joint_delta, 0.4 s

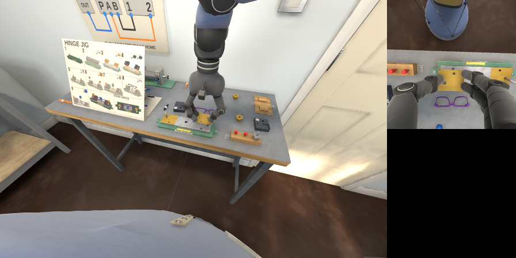R joints 130 9 -100 124 -64 31 113, 480 129 88, -1 0 -100, -9 100 0, 38, tips 0 -29 176, 15 31 178, -15 32 177. Torso joints 462. Base. Camera 128 27 426, 61 25 -75, 38 -93 0

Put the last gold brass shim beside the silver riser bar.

R492506498502505492498485t500508498i500492498m500497499 B500500500
